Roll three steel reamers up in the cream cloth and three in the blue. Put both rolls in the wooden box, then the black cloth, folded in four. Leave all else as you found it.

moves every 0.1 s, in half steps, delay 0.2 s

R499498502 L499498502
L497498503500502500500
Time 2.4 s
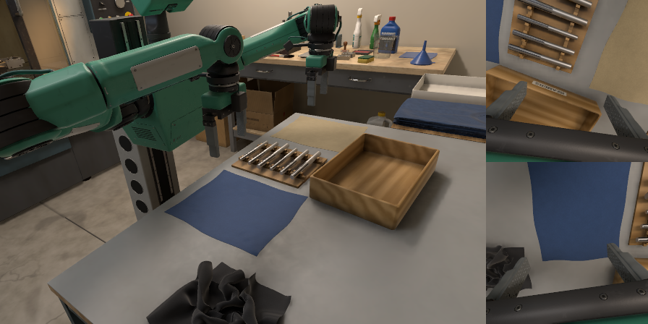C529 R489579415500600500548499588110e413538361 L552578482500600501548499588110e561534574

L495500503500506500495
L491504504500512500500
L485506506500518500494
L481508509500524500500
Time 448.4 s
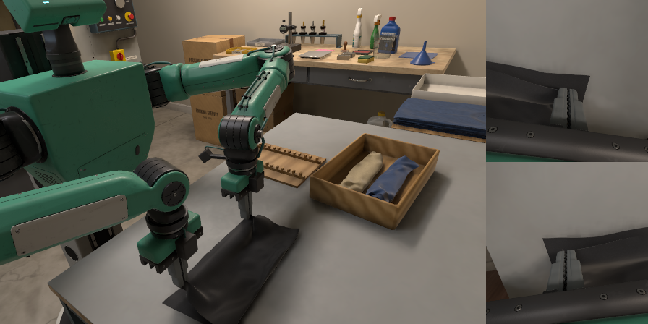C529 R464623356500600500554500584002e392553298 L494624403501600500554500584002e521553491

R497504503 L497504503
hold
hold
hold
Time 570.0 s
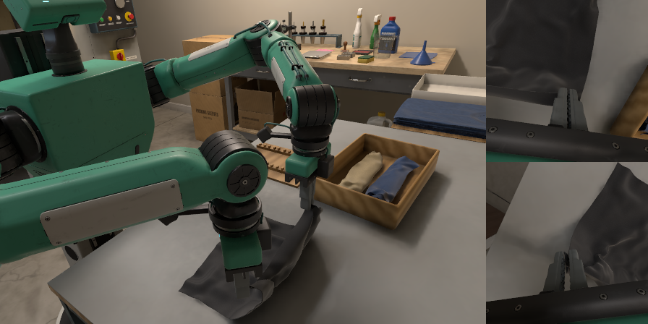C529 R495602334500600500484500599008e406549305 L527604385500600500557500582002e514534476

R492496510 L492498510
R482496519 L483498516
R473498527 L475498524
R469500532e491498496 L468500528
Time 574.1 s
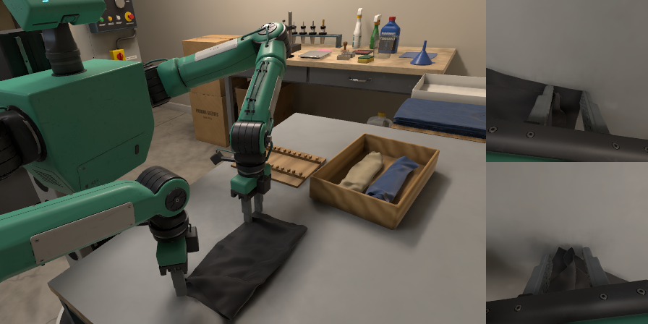C529 R463628361500600499484501599050e394559299 L499630413499600501557500582046e519537496

R495468497500504500500e496482501 L504468509
R495460497500508500500 L501460506
R495458497500516500500 L499456502
R495460497500524500497 L498456500
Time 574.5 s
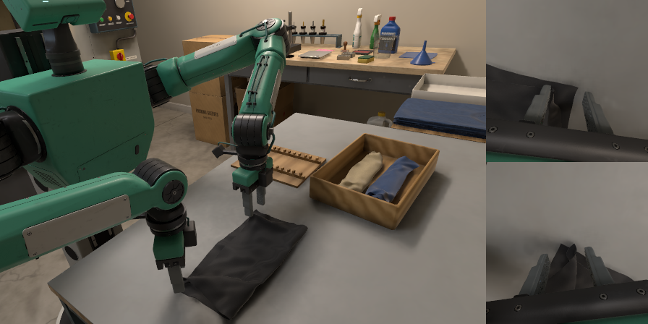C529 R463621360500600499486501599050e393555299 L500624415499600501557500582046e518534499

R495460495500530500500 L498458499
R495460495500532500500 L498458499
R495460495500532500500 L496460499e492478502
R495464497498530500500 L496462499
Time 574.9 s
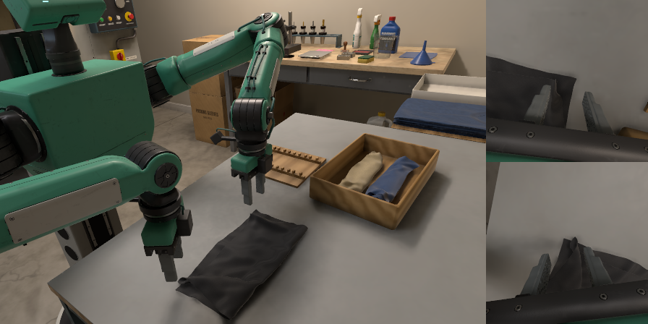C529 R462612358500600500510500599047e390552299 L500614414499600501557500582046e516530501

R495472497500524500500 L498470499
R496482499500514500500 L498482500
R498492500500506500500
L498496500
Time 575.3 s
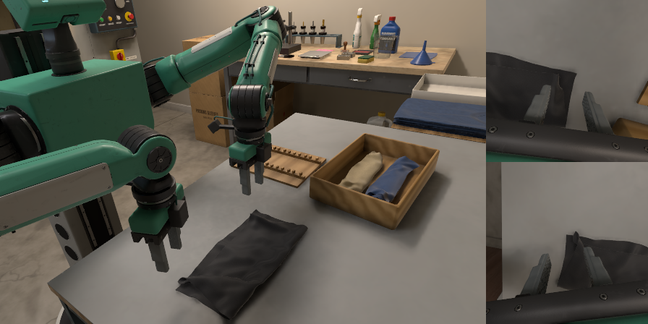C529 R461607358500600499525501597047e389549299 L500609414499600501557500582046e515527501

hold
hold
R500498500500504500500
R502498500500508500500
R504496501498512500500 L498498500
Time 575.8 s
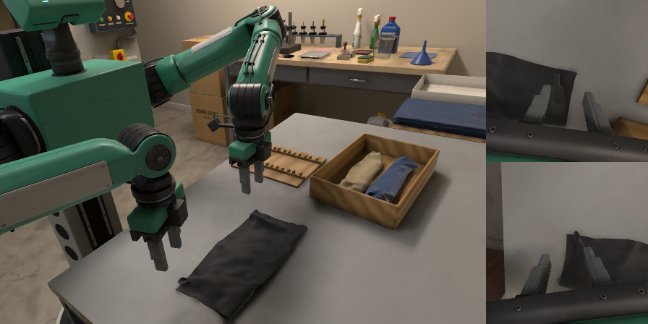C529 R461607358500600500525500597047e389549299 L500609414499600501557500582046e515526501

R508496500498518499500e509492504
R512496499500526498500e509494504 L496498499
R512496497500532500500e509494504
R512496497500536500500 L496498499
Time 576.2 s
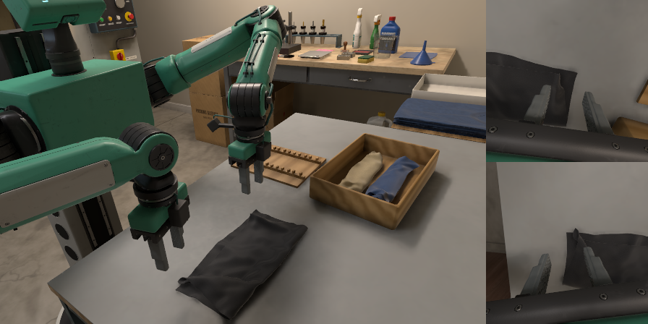C529 R463607357500600499536501593047e390548299 L499609413499600501557500582046e515526501

R514496499500536498500 L496498499
R516494498500536498500 L494498499
R514494499500536500500 L494498499
R514496499500536500500 L496498499
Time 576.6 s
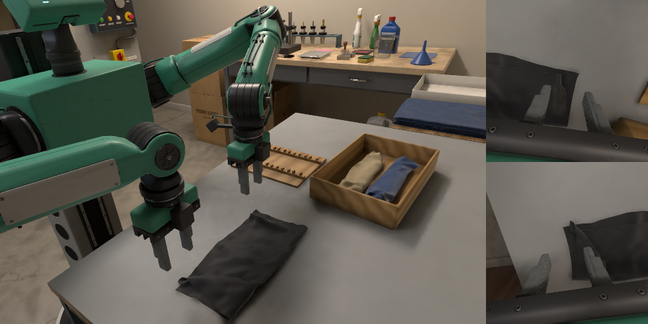C529 R466606357500600499560501580047e392547300 L499609413499600501557500582046e515526500

R514496497500534498500 L496498499
R514496497500534498500 L496498499
R514496499500536500500e514488507 L494498499
R516496498500536500500e514488507 L496498499
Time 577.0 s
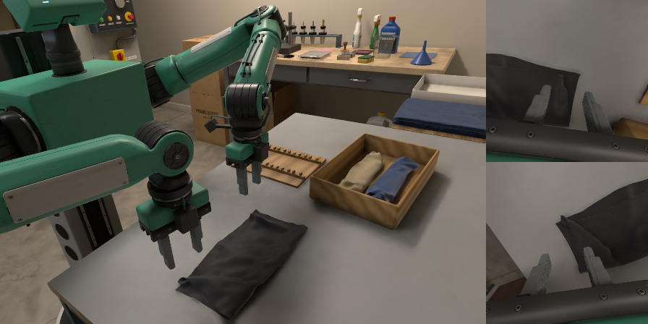C529 R469605356500600499579500562047e394547301 L498609412499600501557500582046e515526500

R516494498500536498500 L496500499
R514496497500536500500 L496498499
R514496497500536500500 L496498499
R515496501500536500500 L496498499
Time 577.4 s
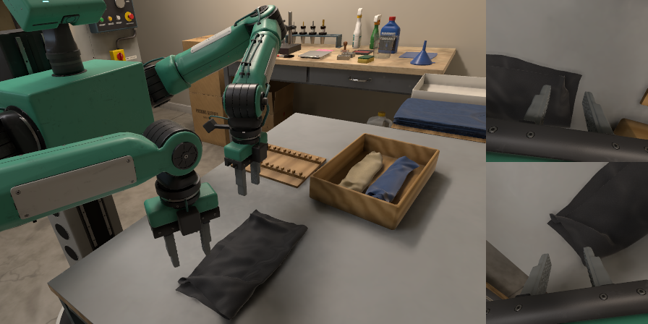C529 R473605355500600500594500535047e396545302 L497609412499600501557500582046e515526499

R517496502500536498500 L494498499
R517498502498536499500
R517500502498536500500 L496498499
R517500502500536500500 L495498497
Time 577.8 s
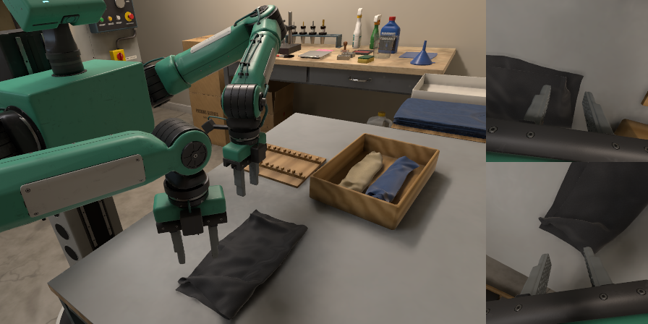C529 R477604355500600499600500508047e399544303 L496609411499600501557500582046e515526498

R519502502500536498500 L493498497
R519502504500536498500e519494510 L493500497
R518500506500536500500e519492510 L493500496
R517500504500536500500e519494510 L490502492
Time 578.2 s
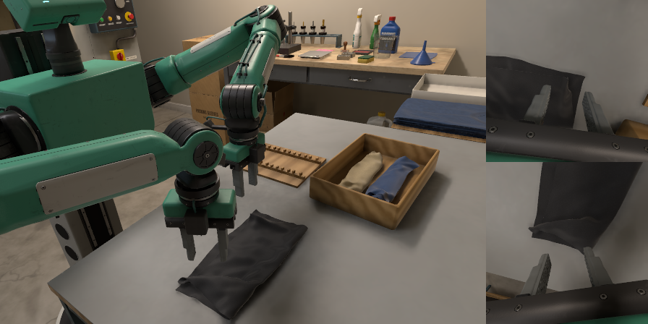C529 R481605355500600499598500481047e403544305 L495609410499600501557500582046e514526497

R519502502500536498500 L489504490
R519502504500536498500 L489504488
R519500504500536498500 L489504488500500498497
R517500504500536500500 L489504488
